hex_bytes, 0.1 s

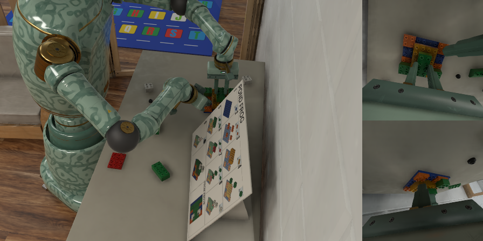R 97 1005 1080, 54 71 45, -64 0 77, 0. L 151 990 1131, 0 100 -1, -100 0 4, 25. Base. Camera 1790, 0 71 70, 100 0 0

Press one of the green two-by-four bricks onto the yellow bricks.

800800800800800800FFF800800800800800800FFF800800800
